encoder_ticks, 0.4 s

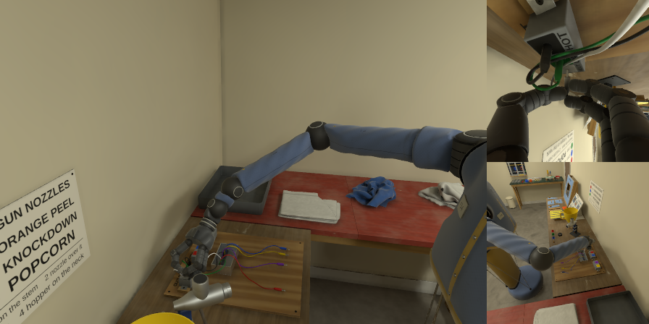R joints 83 39 -106 84 -20 16 -18, 945 -58 72, 28 73 -62, -94 35 0, 0, tips 0 -14 159, 15 10 160, -15 5 159. Torso joints 794. Base. Camera 512 789 842, 23 -91 -36, -97 -25 1
2992,2494,837,3009,1815,2231,1839,0,0,-14,159,15,10,160,-15,5,159,794,0,0,2048

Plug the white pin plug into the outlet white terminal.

3006,2499,829,3014,1790,2229,1840,0,0,-9,156,15,5,158,-15,3,158,794,0,0,2048
